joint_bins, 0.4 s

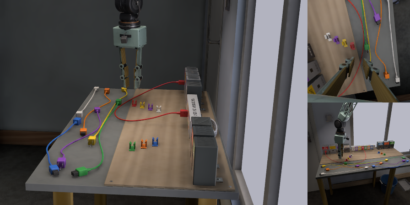R joints -54 55 90 2 30 -17, 550 724 891, 4 8 -100, -94 35 -1, 36. Torso joints 222. Base. Camera 729 -1161 1330, -4 96 -27, 100 5 3

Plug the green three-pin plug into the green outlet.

125 126 146 123 122 84 53 128 128 128 128
